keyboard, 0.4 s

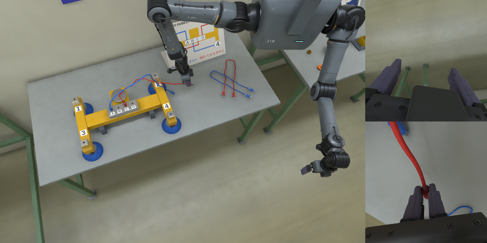R 51 1255 866, 22 97 -2, -8 4 100, 15. L 672 1199 298, 0 100 0, -100 0 -1, 94. Base. Camera 1335, 1 90 43, 100 -1 0

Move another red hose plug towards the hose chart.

R> a13 f22 w58 i3 q14 l4 x15
